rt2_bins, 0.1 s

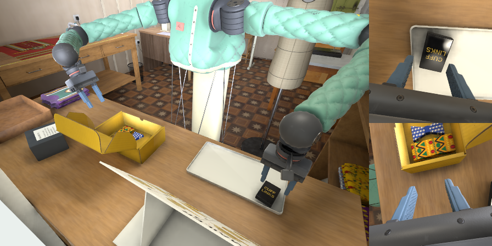R 729 -16 988, -9 46 -88, 98 19 0, 50. L 574 707 906, 0 0 -100, -1 -100 0, 60. Base. Camera 1024 727 1390, -62 -52 -59, -65 76 0

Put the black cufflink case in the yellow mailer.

0 128 128 128 128 128 128 138 131 127 125 126 127 126 115 128 128 128
